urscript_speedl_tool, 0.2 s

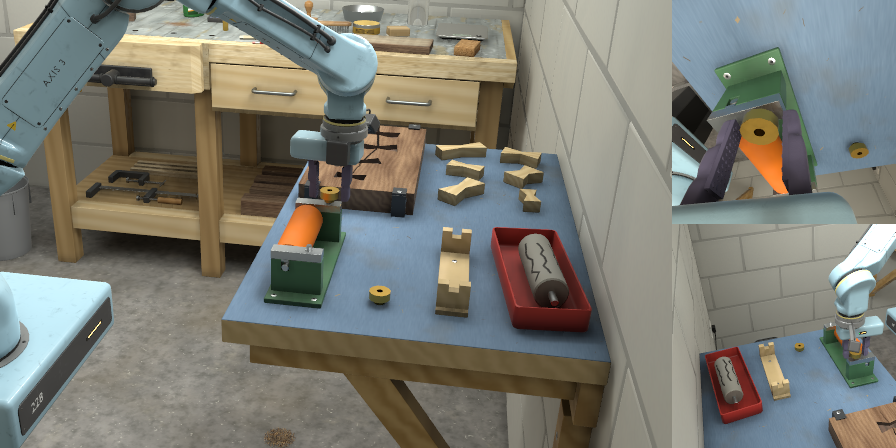R 23 481 1166, 0 100 1, 97 1 -25, 38. Camera 571, 1 42 91, 100 -3 0

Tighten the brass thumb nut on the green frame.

speedl(in_tool([0.038, -0.008, 0.000, 0.01, -0.02, -2.03]), a=5)
rq_move(120)
